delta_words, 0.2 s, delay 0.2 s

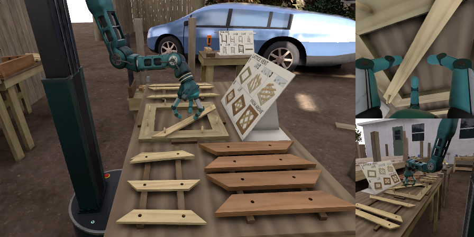R 42 431 892, -1 100 0, -73 -1 68, 60, tips 0 -38 144, 34 19 145, -32 19 144. Base. Camera 1321, -1 45 90, 100 1 0

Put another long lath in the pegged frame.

R left 6 up 38 away 82 ccw 2 close 13t500507498i491495496m508495496 B500500500
